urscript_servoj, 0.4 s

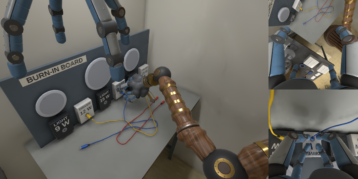R joints -60 58 79 97 -24 -69 -93, 881 -48 71, 72 19 -67, 27 81 52, 34, tips 0 -27 179, 26 0 179, 0 27 179, -26 0 179. L joints 56 117 -67 95 -60 108 -41, 618 279 501, 0 0 -100, 0 -100 0, 195, tips 0 110 179, 110 0 179, 0 -110 179, -110 0 179. Torso joints 247. Camera 347 397 616, 57 -55 -60, -68 -73 2
servoj([-1.0531, 1.0080, 1.3855, 1.7000, -0.4172, -1.1998, -1.6274]) # right
rq_move(211) # right
set_thumb([0.000, -0.027, 0.179]) # right
set_index([0.026, 0.000, 0.179]) # right
set_middle([0.000, 0.027, 0.179]) # right
set_ring([-0.026, 0.000, 0.179]) # right
servoj([0.9763, 2.0360, -1.1727, 1.6523, -1.0495, 1.8838, -0.7142]) # left
rq_move(0) # left
set_thumb([0.000, 0.110, 0.179]) # left
set_index([0.110, 0.000, 0.179]) # left
set_middle([0.000, -0.110, 0.179]) # left
set_ring([-0.110, 0.000, 0.179]) # left
set_torso([0.247])

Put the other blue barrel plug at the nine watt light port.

servoj([-1.1183, 1.0322, 1.3786, 1.7958, -0.4628, -1.2558, -1.6148]) # right
rq_move(210) # right
set_index([0.027, 0.000, 0.179]) # right
set_middle([0.000, 0.027, 0.180]) # right
servoj([0.9758, 2.0361, -1.1729, 1.6513, -1.0496, 1.8842, -0.7146]) # left
